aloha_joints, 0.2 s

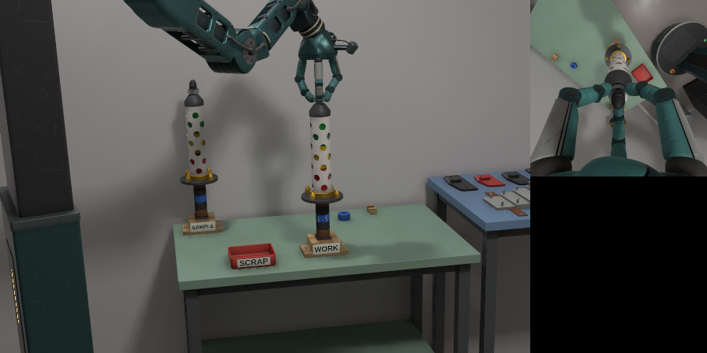R joints -36 53 64 -20 -82 -152, 588 326 394, 0 0 -100, -100 -9 0, 22, tips 0 -20 152, 17 10 151, -16 10 151. Torso joints 802. Base. Camera -251 -1392 721, 36 90 -26, 92 -38 -4
[-0.632, 0.924, 1.110, -0.343, -1.424, -2.659, 0.15, 0.000, -0.020, 0.152, 0.017, 0.010, 0.151, -0.016, 0.010, 0.151, 0.802, 0.000, 0.000, 0.000]

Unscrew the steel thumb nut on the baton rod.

[-0.599, 0.896, 1.170, -0.163, -1.384, -2.916, 0.06, 0.000, -0.017, 0.150, 0.012, 0.007, 0.149, -0.012, 0.007, 0.149, 0.803, 0.000, 0.000, 0.000]
